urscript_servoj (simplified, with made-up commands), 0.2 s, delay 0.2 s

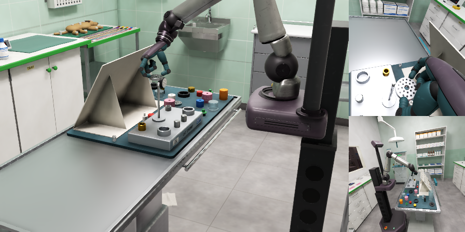R joints -13 21 -19 104 57 61 -75, 484 128 207, -27 25 -93, 69 73 -1, 26, tips 17 19 107, 16 74 108, 7 45 62, -10 43 56, -22 42 51. Torso joints 740. Base. Camera -77 1448 635, 32 -87 -37, -94 -35 0
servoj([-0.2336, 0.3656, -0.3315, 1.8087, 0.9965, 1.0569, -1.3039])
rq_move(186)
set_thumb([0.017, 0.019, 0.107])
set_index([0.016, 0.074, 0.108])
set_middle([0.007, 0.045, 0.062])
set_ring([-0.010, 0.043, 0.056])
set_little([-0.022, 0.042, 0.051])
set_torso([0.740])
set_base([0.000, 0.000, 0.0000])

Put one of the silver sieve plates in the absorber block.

servoj([-0.2521, 0.3431, -0.3206, 1.8405, 1.0045, 1.0320, -1.2978])
rq_move(227)
set_thumb([0.016, 0.023, 0.106])
set_index([0.017, 0.070, 0.106])
set_ring([-0.011, 0.043, 0.056])
set_base([0.000, 0.000, 0.0001])
